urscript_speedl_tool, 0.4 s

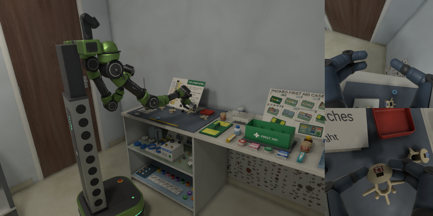R 225 648 1810, 51 84 18, 62 -21 -76, 36, tips 0 -27 129, 12 24 129, -12 28 131. L -375 378 2081, -50 59 63, 61 -28 74, 42, tips 0 30 130, 12 -28 130, -12 -29 131. Base. Camera 1507, -2 32 95, 100 6 0

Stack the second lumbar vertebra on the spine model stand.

speedl(in_tool([-0.020, -0.014, -0.015, 0.11, 0.17, -0.69]), a=5) # right
rq_move(210) # right
set_thumb([0.000, 0.000, 0.000]) # right
set_index([0.000, 0.000, 0.000]) # right
set_middle([0.000, 0.000, 0.000]) # right
speedl(in_tool([0.000, 0.000, 0.000, 0.00, 0.00, 0.00]), a=5) # left
rq_move(170) # left
set_thumb([0.000, 0.000, 0.000]) # left
set_index([0.000, 0.000, 0.000]) # left
set_middle([0.000, 0.000, 0.000]) # left
set_base([0.000, 0.000, 0.000])
